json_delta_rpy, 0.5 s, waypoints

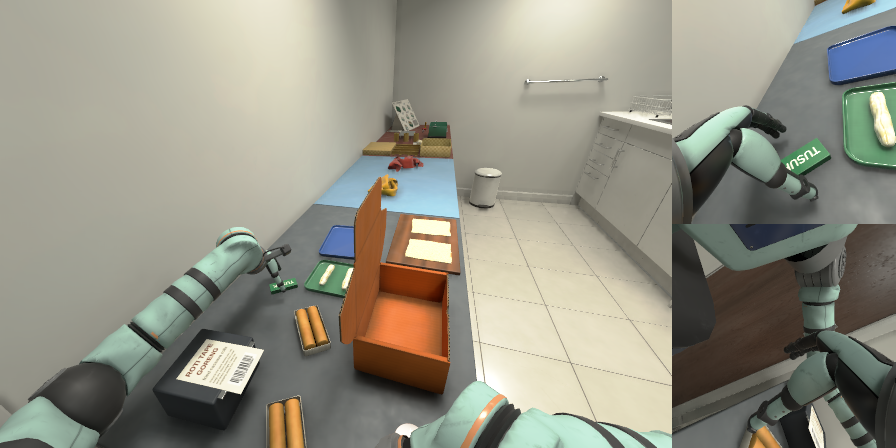R 299 86 908, 6 44 -89, -47 80 37, 81, tips 13 -10 103, 18 89 104, 3 90 105. L 749 284 835, 17 -29 -94, -86 -51 0, 75, tips 13 5 105, 18 -82 106, 4 -83 105. Base. Head 11 13. Camera 232 18 1279, 87 18 -47, 18 -98 -5

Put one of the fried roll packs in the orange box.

{"right": {"position": {"x": -0.4, "y": 0.0, "z": 0.1}, "thumb": {"thumb_x": -0.1, "thumb_y": 0.1, "thumb_z": 0.0}, "index": {"index_x": 0.1, "index_y": -0.1, "index_z": 0.0}}, "left": {"position": {"x": 1.9, "y": -4.3, "z": -20.2}, "rotation": {"roll": 0.1, "pitch": -0.1, "yaw": 0.0}, "grip": 0.69, "thumb": {"thumb_x": 0.0, "thumb_y": -10.9, "thumb_z": -0.1}, "index": {"index_x": -0.1, "index_y": 9.9, "index_z": -0.2}, "middle": {"middle_x": 0.2, "middle_y": 9.6, "middle_z": -0.2}}}
